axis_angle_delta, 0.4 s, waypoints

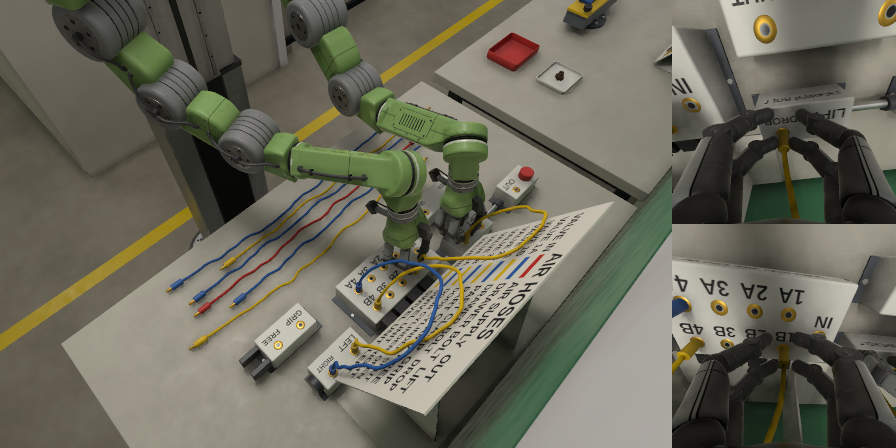R 653 28 83, 21 4 -98, -15 99 1, 19, tips 19 -19 146, 18 16 145, -18 16 145, -18 -16 145. L 681 173 69, 19 2 -98, 13 99 5, 22, tips 18 19 147, 18 -19 146, -18 -13 144, -18 13 144. Base. Camera 903 -415 939, -41 38 -83, 69 72 -1

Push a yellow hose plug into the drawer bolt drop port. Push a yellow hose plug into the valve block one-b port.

right position: 0.1 0.0 1.0; rotation: -0.43 -0.90 -0.02 1.1; gripper: 0.9; thumb: 0.0 0.6 0.0; index: 0.0 -0.6 0.1; middle: 0.0 0.1 0.1; ring: 0.0 0.0 0.1
left position: 0.0 0.0 -0.1; rotation: 0.19 -0.97 0.15 0.4; gripper: 3.3; thumb: 0.0 0.0 0.0; index: 0.0 -0.9 0.3; middle: 0.0 0.3 -0.1; ring: 0.0 -0.3 -0.1
base: 0.0 0.0 0.0
